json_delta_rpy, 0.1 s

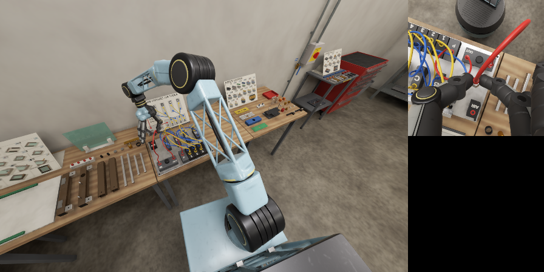R 687 296 1185, -35 -17 -92, -46 89 1, 6, tips 0 -15 175, 30 103 173, 0 13 177, -30 95 176. Base. Head -17 49. Camera 15 180 1835, 63 -20 -75, -30 -96 0

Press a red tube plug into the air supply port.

{"arm": {"position": {"x": 15.4, "y": 5.4, "z": -3.5}, "rotation": {"roll": -0.6, "pitch": 0.6, "yaw": 7.9}, "grip": 0.00}}
